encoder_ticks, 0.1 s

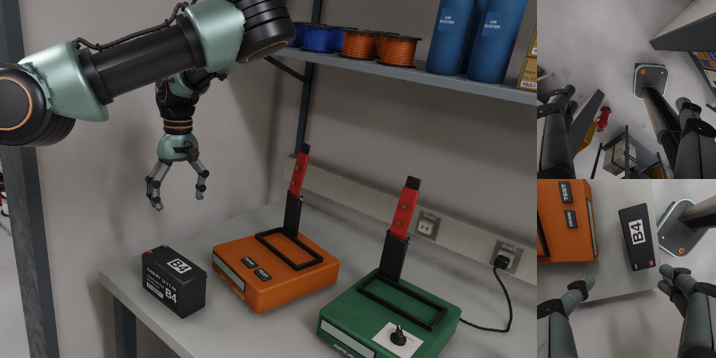R joints -18 117 125 -78 64 91, 374 -393 226, -6 -4 -100, -57 82 0, 84, tips 0 -51 146, 12 50 147, -12 50 147. L joints 16 134 134 -46 75 -59, 314 326 409, 0 0 -100, 0 -100 0, 126, tips 0 75 145, 12 -74 147, -12 -74 147. Torso joints 813. Camera -486 -512 634, 92 -8 -38, -5 -99 10
1844,3381,3468,1163,2772,3081,84,0,-51,146,12,50,147,-12,50,147,2235,3573,3572,1530,2901,1378,126,0,75,145,12,-74,147,-12,-74,147,813

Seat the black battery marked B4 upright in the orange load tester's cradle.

1768,3366,3506,1072,2723,3088,88,0,-53,145,12,52,147,-12,52,147,2235,3573,3572,1530,2901,1378,126,0,75,145,12,-74,147,-12,-74,147,813
